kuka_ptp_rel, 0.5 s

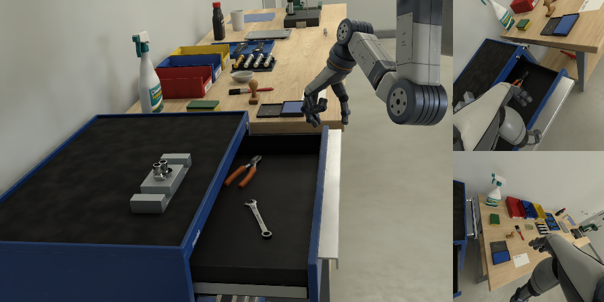R joints 106 15 -88 94 -110 88 -101, 483 31 434, 0 0 -100, 100 0 0, 96, tips 15 -12 123, 21 106 124, 4 106 125, -13 107 122, -28 104 102. L joints -22 19 -9 138 -3 -92 38, 284 198 153, -17 -4 -98, -92 -35 17, 58, tips 15 -10 124, 24 -83 126, 6 -83 125, -10 -40 66, -21 -39 60. Torso joints 779. Camera -626 1042 625, 79 -47 -40, -55 -83 -10

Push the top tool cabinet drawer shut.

R: PTP_REL {A1 0.03, A2 -0.06, A3 0.01, A4 -0.10, A5 0.03, A6 0.02, A7 -0.04}
L: PTP_REL {A1 6.04, A2 -5.87, A3 -21.41, A4 -6.59, A5 -9.13, A6 -0.57, A7 0.92}
L: GRIP(57.8)
